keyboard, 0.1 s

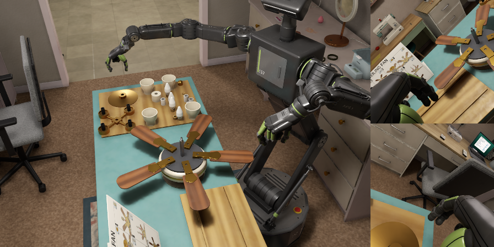R -396 1019 1740, 1 100 1, -100 1 8, 69, tips 15 4 124, 24 87 126, 6 89 125, -10 40 66, -21 39 60. L 268 852 951, 0 100 0, 100 0 2, 49, tips 15 -15 124, 24 -78 125, 6 -79 126, -9 -40 66, -22 -39 60. Base. Camera 1220, -2 63 78, 100 4 0

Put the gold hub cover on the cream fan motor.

R> a1 f21 x6 thumb 0 1 0
